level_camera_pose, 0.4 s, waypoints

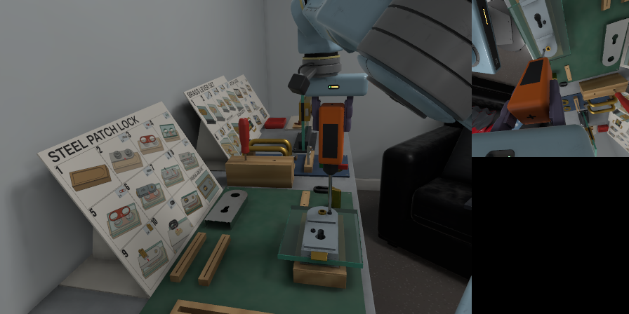R 142 159 589, -1 100 0, -93 -1 37, 41. Base. Camera 403, -3 34 94, 100 8 0
R535540397499600500407499537041 B500500500

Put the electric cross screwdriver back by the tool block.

R535535399499600500403499525032
